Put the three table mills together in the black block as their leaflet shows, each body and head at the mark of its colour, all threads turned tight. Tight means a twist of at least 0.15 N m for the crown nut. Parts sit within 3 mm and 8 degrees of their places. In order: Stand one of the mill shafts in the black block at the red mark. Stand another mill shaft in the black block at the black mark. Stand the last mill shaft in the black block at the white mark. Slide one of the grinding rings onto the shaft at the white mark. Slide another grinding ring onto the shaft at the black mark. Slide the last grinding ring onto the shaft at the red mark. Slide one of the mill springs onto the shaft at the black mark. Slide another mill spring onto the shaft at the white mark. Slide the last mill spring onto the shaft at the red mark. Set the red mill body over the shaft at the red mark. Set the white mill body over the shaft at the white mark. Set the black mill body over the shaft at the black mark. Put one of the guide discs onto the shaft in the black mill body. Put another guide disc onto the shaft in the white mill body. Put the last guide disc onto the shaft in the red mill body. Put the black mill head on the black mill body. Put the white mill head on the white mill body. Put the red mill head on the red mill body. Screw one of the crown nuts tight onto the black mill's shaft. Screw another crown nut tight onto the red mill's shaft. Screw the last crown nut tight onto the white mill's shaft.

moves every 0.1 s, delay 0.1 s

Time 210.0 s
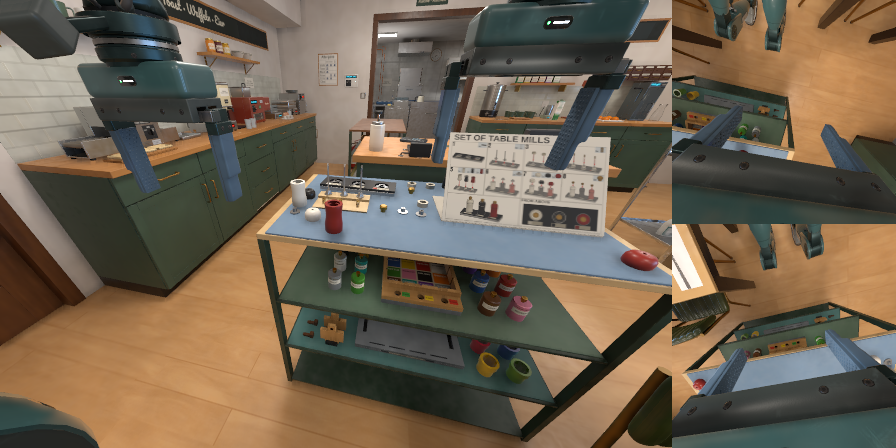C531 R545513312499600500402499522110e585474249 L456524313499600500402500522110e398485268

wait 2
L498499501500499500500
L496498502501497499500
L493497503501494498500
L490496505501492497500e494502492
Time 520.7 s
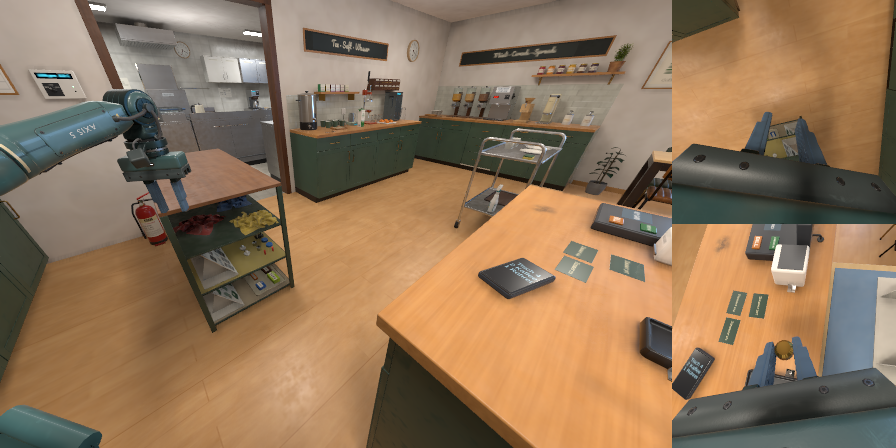C531 R667537303527583549588499453024e635530214 L404558368500600500402500480034e393520296

R440505509491488504500
R444507509492488504500
R456510507493491503500
R471512504495494503500
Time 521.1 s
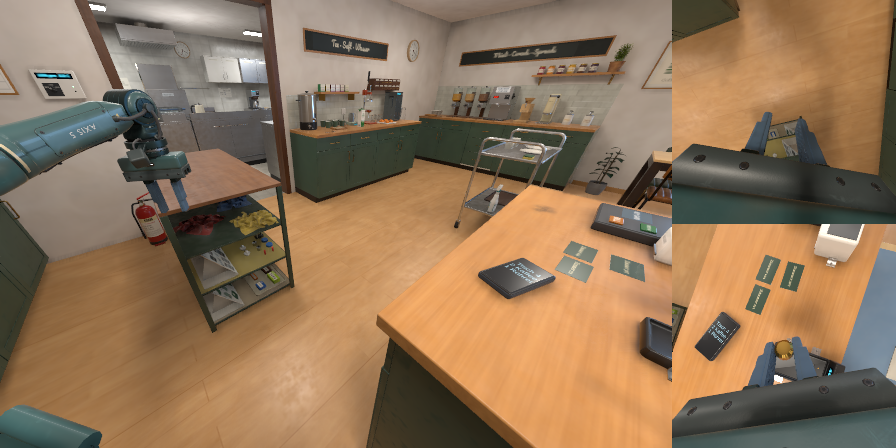C531 R643538306515589542595499468024e634527218 L404558368500600500402500480034e393520296

R485508502
hold
hold
hold
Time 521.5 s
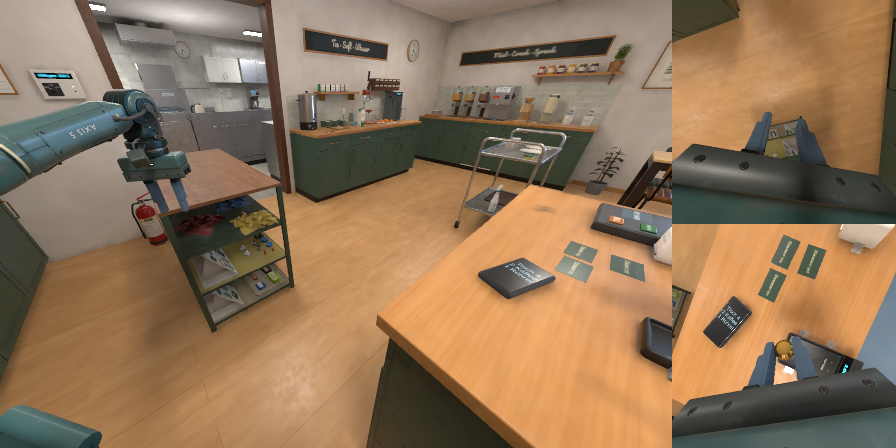C531 R635541308510592539596500473024e634526220 L404558368500600500402500480034e393520296

R500501500 B500500497
B498501488
B495502474
B493503460
B491503448
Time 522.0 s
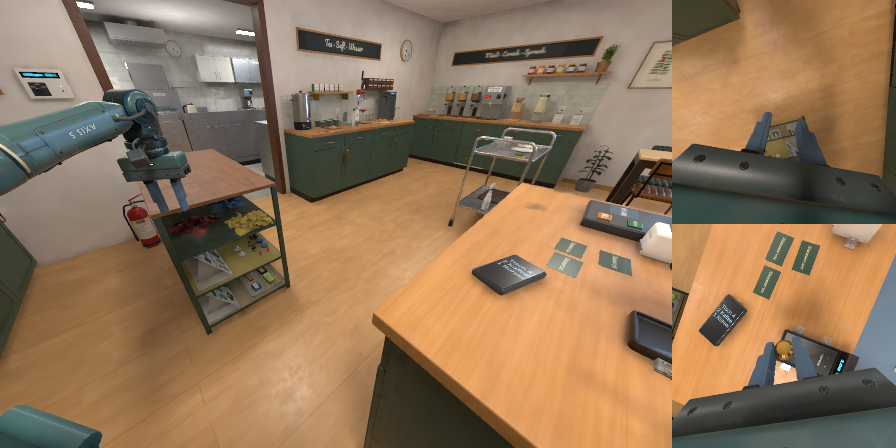C531 R635542308511592539596500473024e634526219 L404558368500600500402500480034e393520296

B490504439
B488505432
B487506426
B487506424
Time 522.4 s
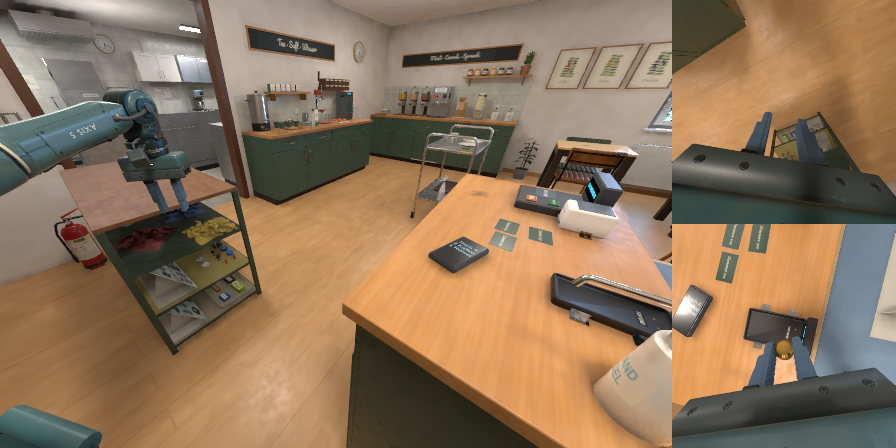C531 R635542307510592539596500473024e634526219 L404558368500600500402500480034e393520296

B487506424
B488506428
B489505433
B490504442
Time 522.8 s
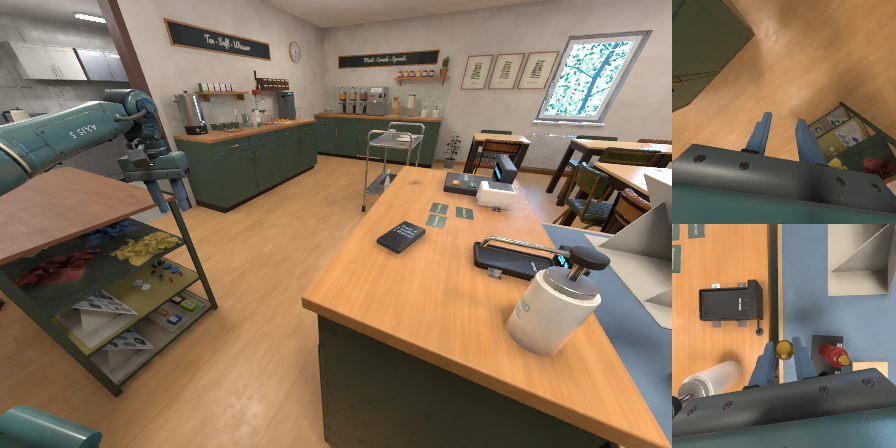C531 R635542308510592539596500474024e634526220 L404558368500600500402500480034e393520296

B492503451
B494503463
B496502477
B498500490
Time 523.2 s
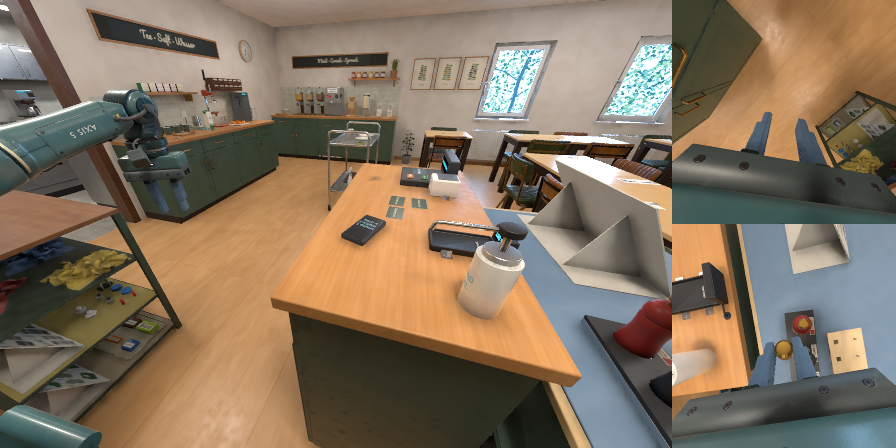C531 R635542308510592539596500474024e634526220 L404558368500600500402500480034e393520296

B499498492
B499496482
R501500500 B498494467
B497492453
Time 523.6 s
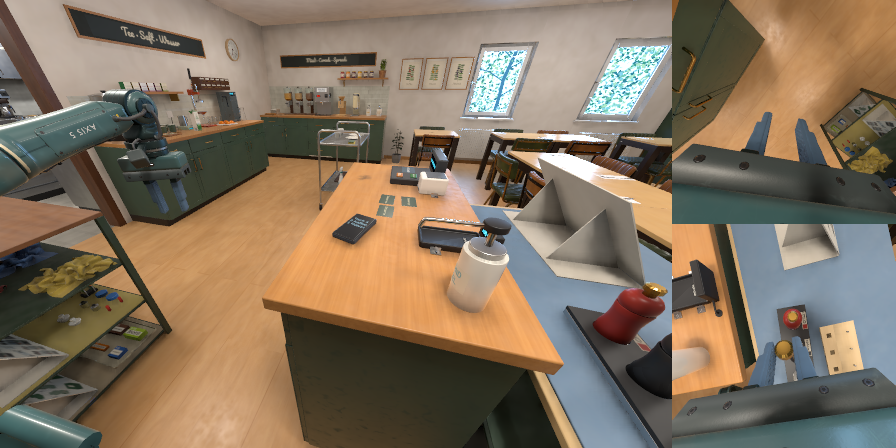C531 R635542308511592539596500473024e635526220 L404558368500600500402500480034e393520296

B496490443
B495489434
B494487428
B494487425
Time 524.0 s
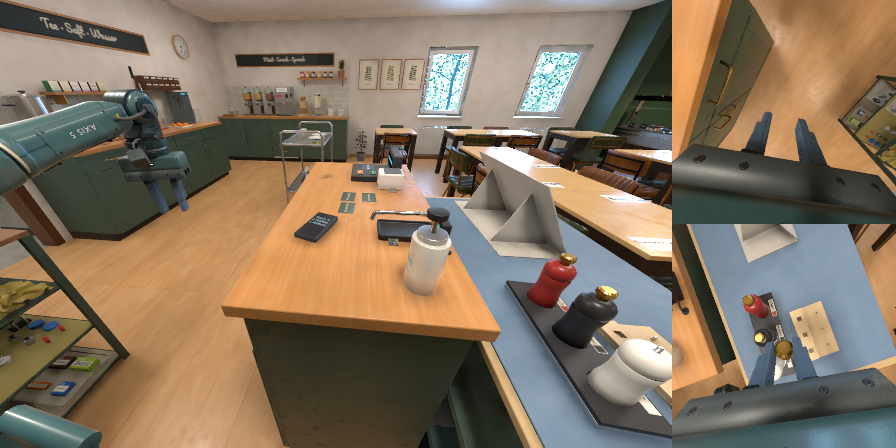C531 R635542308510592539596500473024e634526220 L404558368500600500402500480034e393520296

B494487424
B494487426
B495487431
B496489438
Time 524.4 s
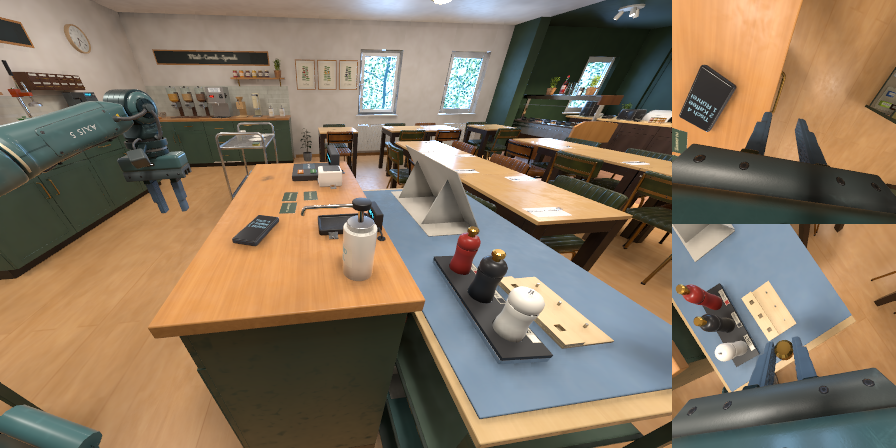C531 R635542308510592539596500474024e634526220 L404558368500600500402500480034e393520296

B496491448
B497493460
B498495473
B499498486
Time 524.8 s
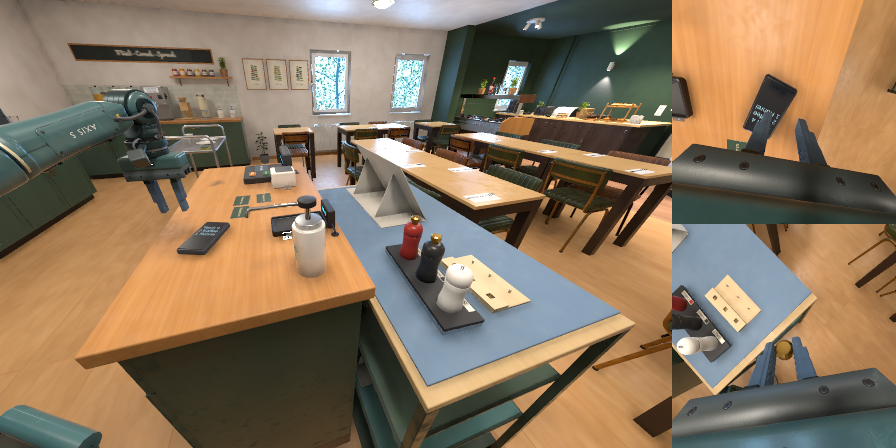C531 R635542308510592539596500474024e634526220 L404558368500600500402500480034e393520296

hold
hold
hold
hold
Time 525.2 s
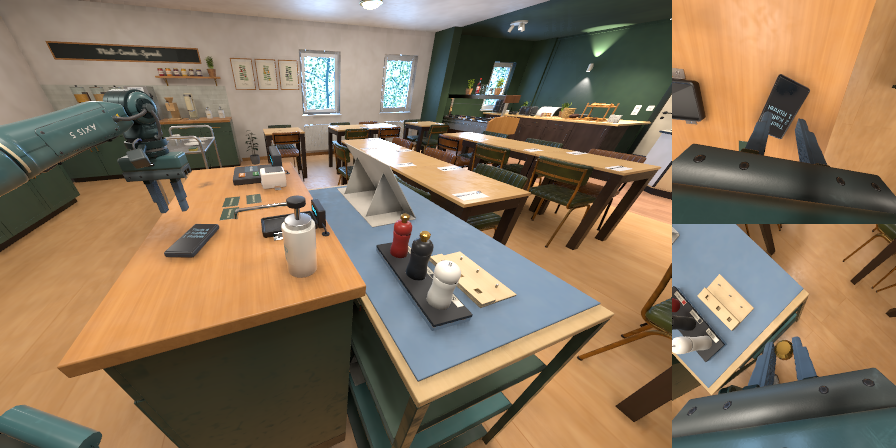C531 R635542308510592539596500474024e634526220 L404558368500600500402500480034e393520296

hold
hold
R490503503502500500500
R478507507504501499500
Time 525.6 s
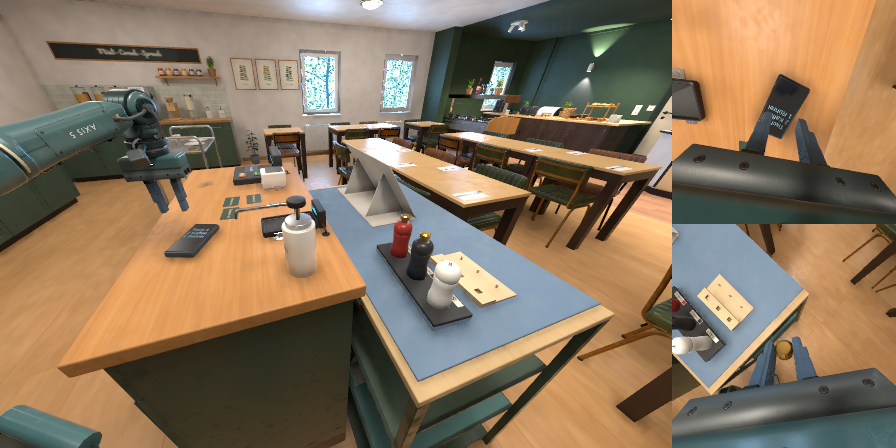C531 R635542308510592539596500473024e634526220 L404558368500600500402500480034e393520296

R465512511506501498500
R454515514508501498500
R449517515509502498500
R448517516510502498500
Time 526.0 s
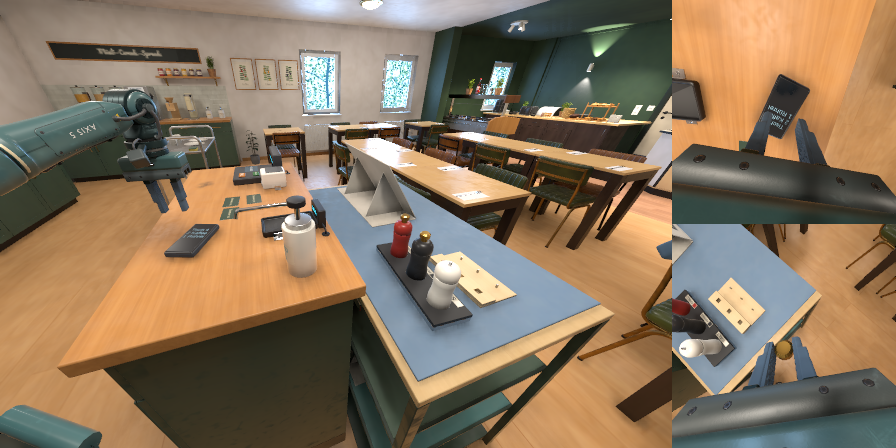C531 R621546312514588546596500472024e634527220 L404558368500600500402500480034e393520296

R448517516510502497500e497492519
R448517515509501497500e494486525
R448517515509501497500
R448517515509502498500
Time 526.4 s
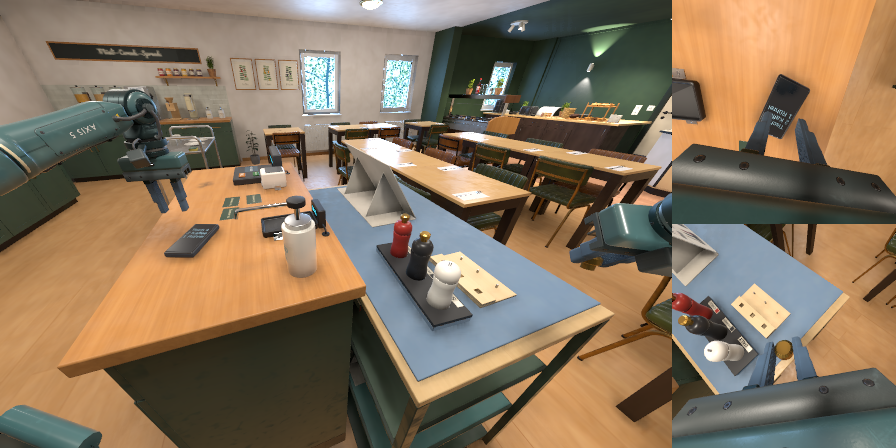C531 R599554319519580557595500469024e633524228 L404558368500600500402500480034e393520296

R448517516509502498500
R448517516509502497500
R449517515509502497500e472489554
R452516514509502497500e466491553
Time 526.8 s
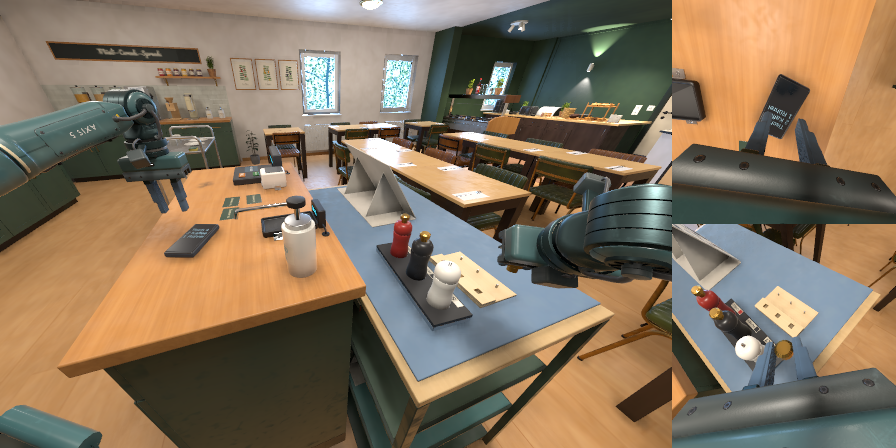C531 R577561326524571566594500466024e626519248 L404558368500600500402500480034e393520296

R461512512508501498500e468496543
R473509508505501498500
R486504504
R495501501501500500500
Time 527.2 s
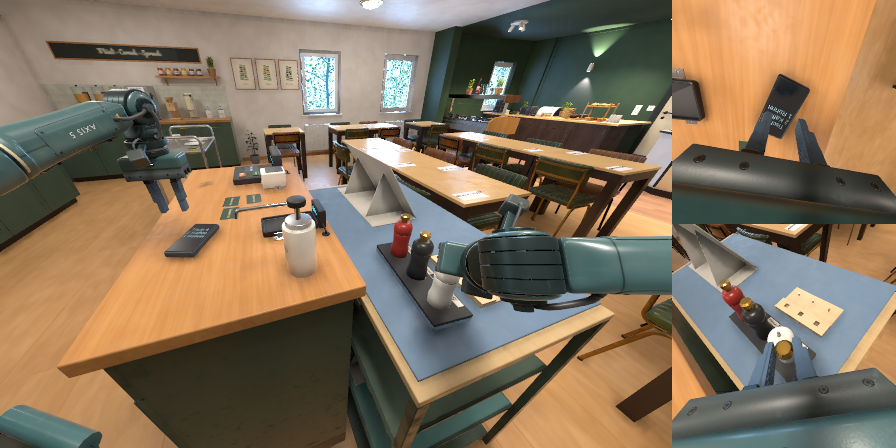C531 R560567331528562573593500464024e614516266 L404558368500600500402500480034e393520296

R500499500
hold
hold
hold
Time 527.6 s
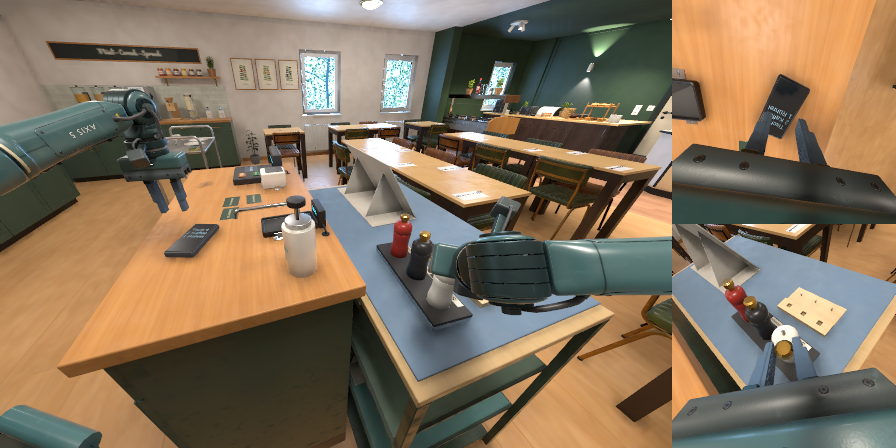C531 R559567331528562573593500464024e613517268 L404558368500600500402500480034e393520296

R504500510
R508501520501500500500
R510502524
R509502522502500500500
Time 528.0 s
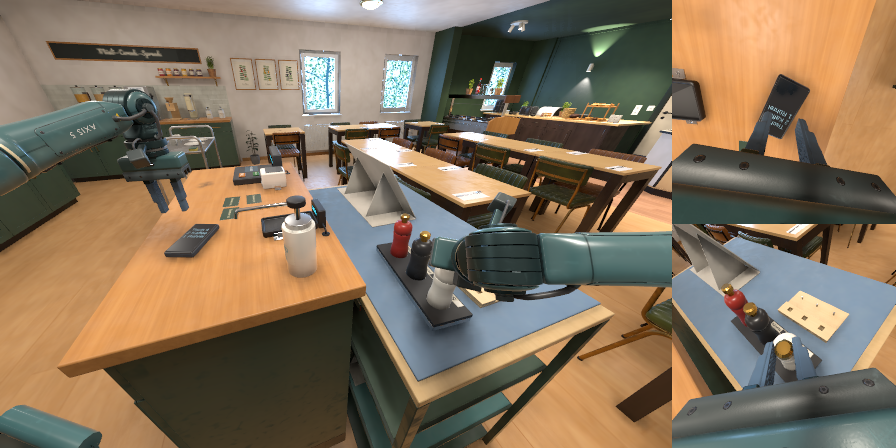C531 R561567336528561574593500464024e613517268 L404558368500600500402500480034e393520296

R505502513
R501504505
R500506500
R500506500
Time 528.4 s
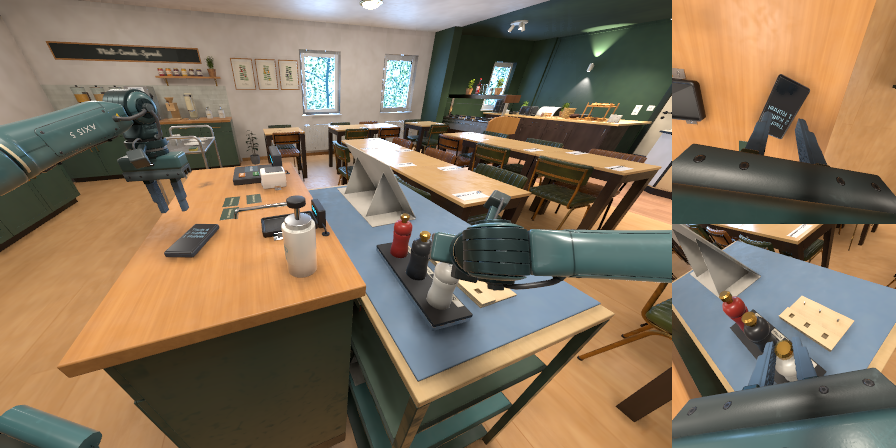C531 R563569341528560575593501464024e613519268 L404558368500600500402500480034e393520296

R500503500
hold
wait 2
R500501500
R500502500500500500514
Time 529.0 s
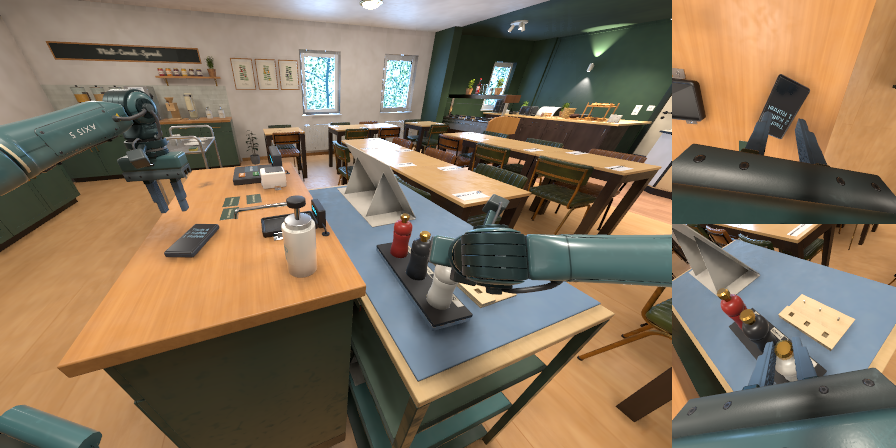C531 R563570341528560575593501464024e613520269 L404558368500600500402500480034e393520296

Re499497500
R500501500
hold
R500501500499500501500
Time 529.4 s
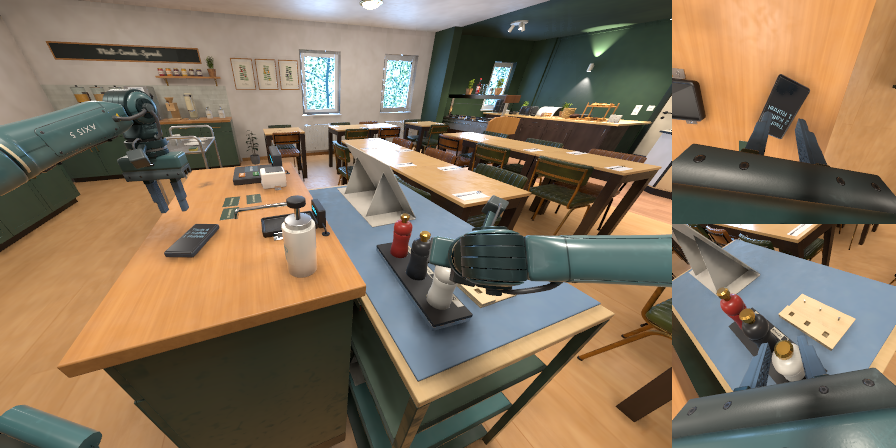C531 R563571341528560575593501464038e613520269 L404558368500600500402500480034e393520296

R500501500496500501500
R501501500493500502500
R500501500489501504500
R500502499486501506500
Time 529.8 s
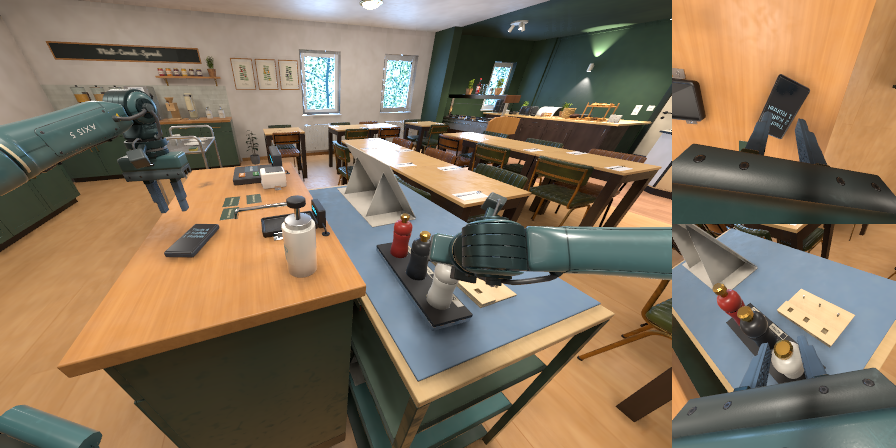C531 R563571341527566570593501464038e613519269 L404558368500600500402500480034e393520296

R500502499484500506500
R500502499483500506500
R500502499483501506500
R500502499483501507500
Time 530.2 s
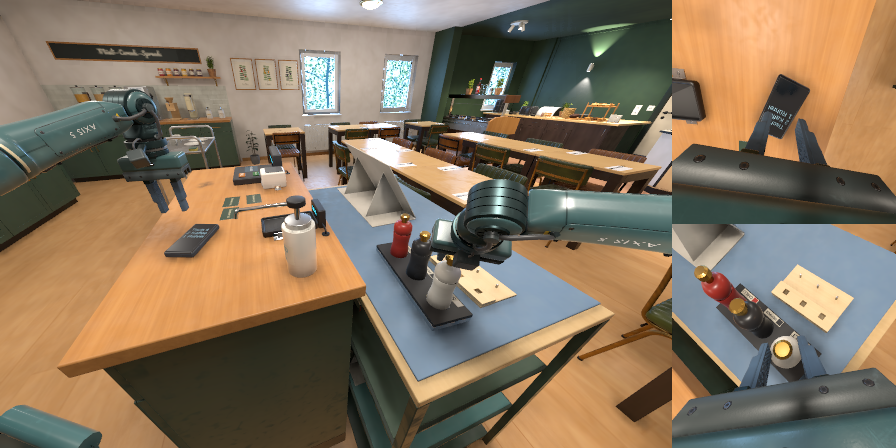C531 R562572341520583552593500463038e613519269 L404558368500600500402500480034e393520296

R499501499483500507500
R499501499483500507500
R500501499483500506500e491498508
R500501499483500506500
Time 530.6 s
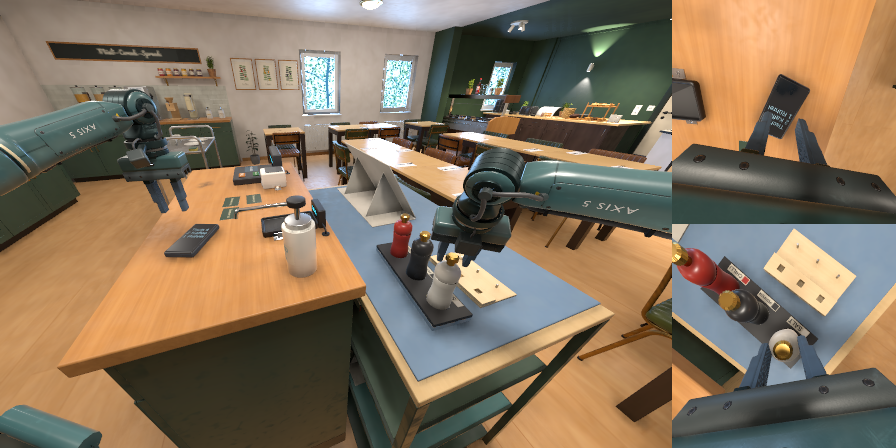C531 R562572340511595529593501462038e610519271 L404558368500600500402500480034e393520296

R500500499483500506500
R499501499484500506500
R500501499488501505500
R500500499491497503500
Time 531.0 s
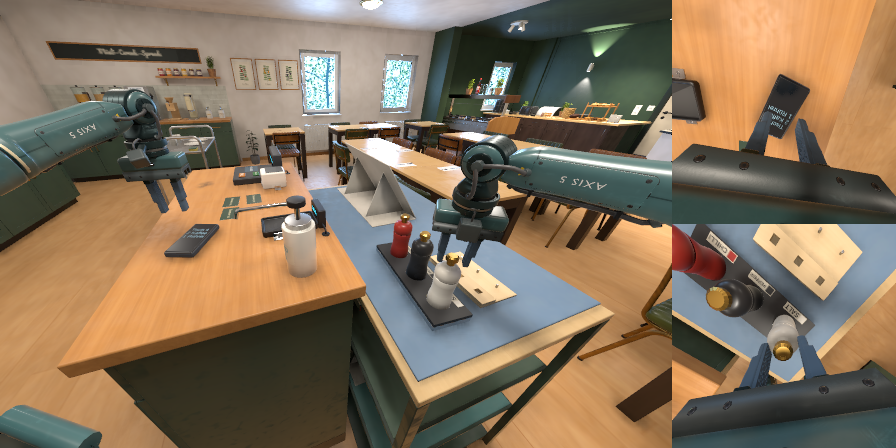C531 R562573340502600506593500463038e606520276 L404558368500600500402500480034e393520296

R500500499495478501500
R499500500498458500500
R500500500500448500500
R500500501500446500500
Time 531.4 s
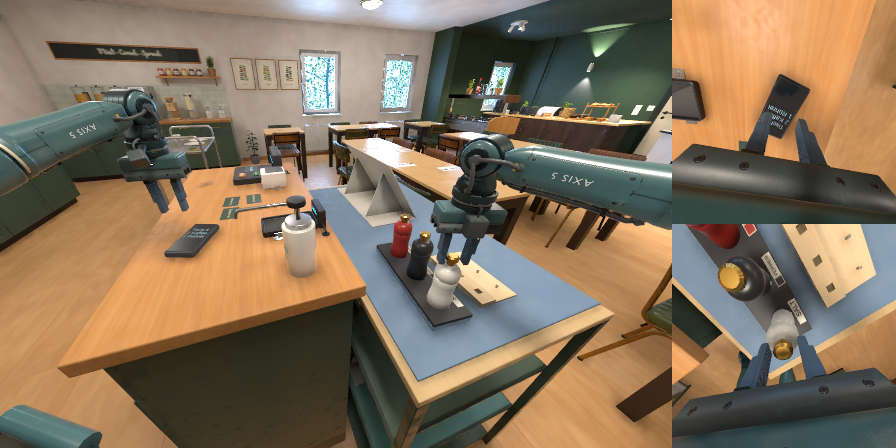C531 R562573340500600500600500502038e604522278 L404558368500600500402500480034e393520296

R501500500499445500500
R500500500499445500500
R500500500500445500500
R500500500500449500500
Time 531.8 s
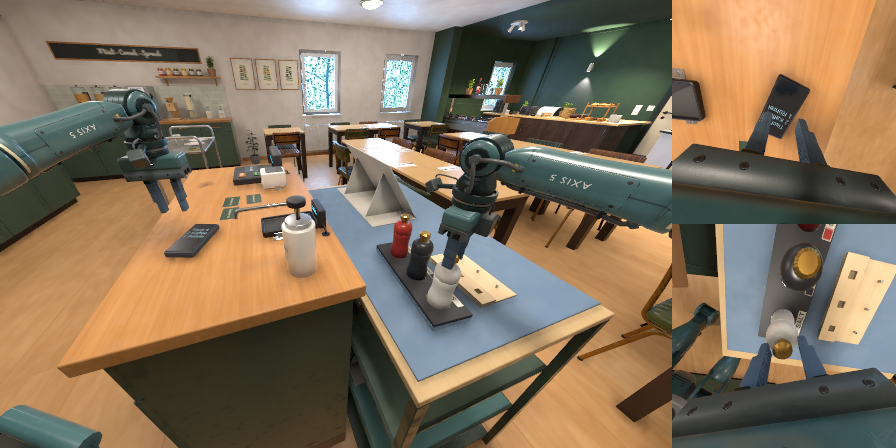C531 R562573340500600500568500573038e604524278 L404558368500600500402500480034e393520296

R500500500500468500500
R500500500500488500500
hold
R500500500
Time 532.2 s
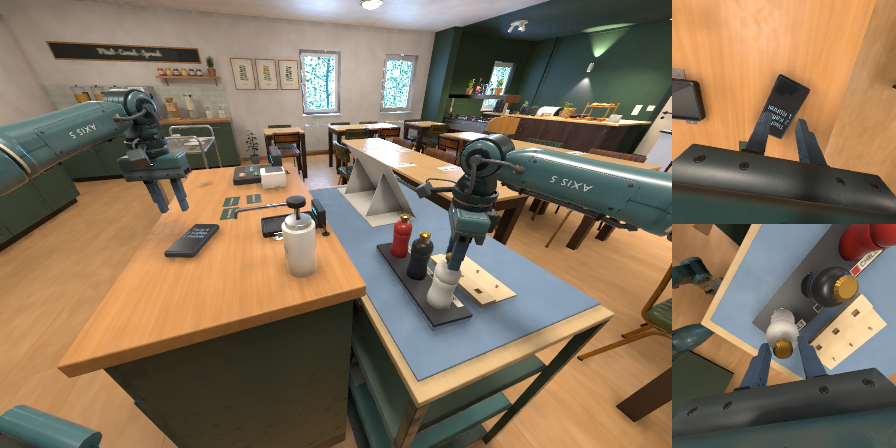C531 R562573340500600500535500594038e605525278 L404558368500600500402500480034e393520296

hold
R499500500
R498500500500500500462
hold
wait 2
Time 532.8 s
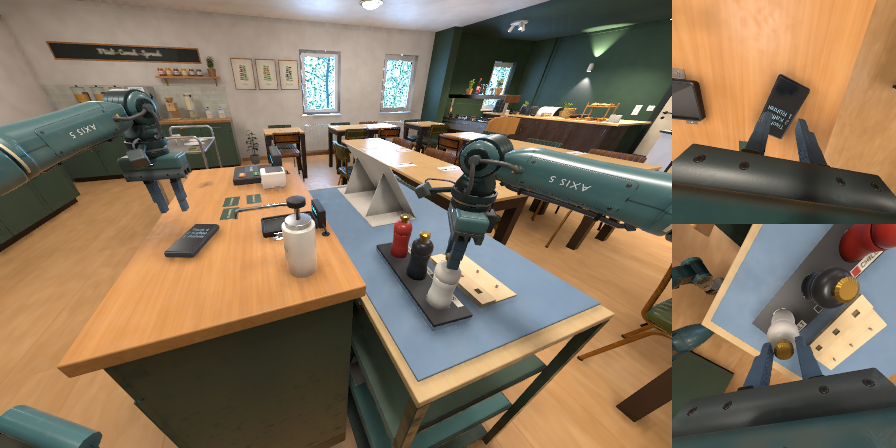C531 R562573340500600500535500594027e605525278 L404558368500600500402500480034e393520296

hold
hold
R500500500500504500500
R500500500500521500500e499496500
